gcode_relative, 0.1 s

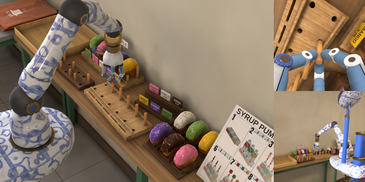R 505 133 98, -1 -1 -100, 100 -6 -1, 8, tips 0 -12 146, 10 6 146, -10 5 146. Base. Camera -319 -1092 1170, 49 62 -61, 80 -60 3

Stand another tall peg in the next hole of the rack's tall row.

G91 G1 X0.0 Y-0.1 Z-2.3 A0.0 B0.0 C0.0 S0.0
